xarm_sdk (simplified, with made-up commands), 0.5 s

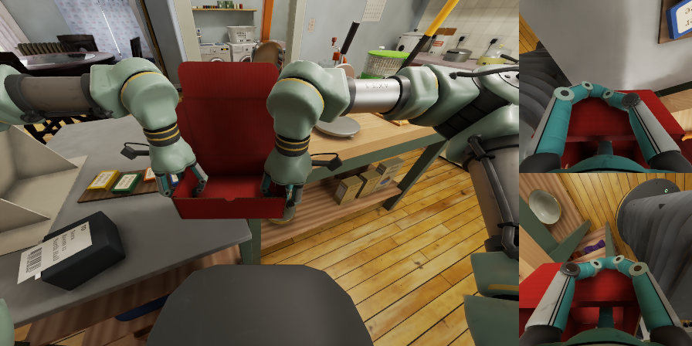R 374 -58 957, 0 0 -100, -84 54 0, 2, tips 0 -5 144, 5 3 145, -13 9 146. L 405 186 955, -2 0 -100, 87 48 -1, 8, tips 0 -4 144, 9 -6 141, -18 -11 143. Base. Head 0 42. Camera 109 -1 1284, 74 0 -67, 0 -100 0
right.set_servo_cartesian([374.2, -58.3, 956.8, 180.0, 0.0, -122.8])
right.set_gripper_position(13)
right.move_thumb(0.0, -5.1, 144.2)
right.move_index(5.4, 2.6, 145.0)
right.move_middle(-13.3, 9.3, 145.8)
left.set_servo_cartesian([404.6, 186.0, 955.2, -179.2, -0.8, 119.0])
left.set_gripper_position(49)
left.move_thumb(0.0, -4.3, 144.1)
left.move_index(8.8, -6.4, 140.8)
left.move_middle(-17.8, -11.4, 142.7)
base.move(0.0, 0.0, 0.0)
head.move(0.0, 42.0)

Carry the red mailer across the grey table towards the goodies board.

right.set_servo_cartesian([353.3, 14.8, 902.3, 180.0, 0.0, -122.8])
right.set_gripper_position(66)
right.move_thumb(0.0, 10.9, 134.2)
right.move_index(-16.6, -9.3, 128.0)
right.move_middle(8.8, -5.7, 129.8)
left.set_servo_cartesian([381.9, 258.3, 901.6, -179.2, -0.6, 119.1])
left.set_gripper_position(85)
left.move_thumb(0.0, -26.5, 126.7)
left.move_index(-12.1, 6.4, 124.8)
left.move_middle(4.0, 3.1, 128.4)
base.move(-0.2, 0.1, 0.0)
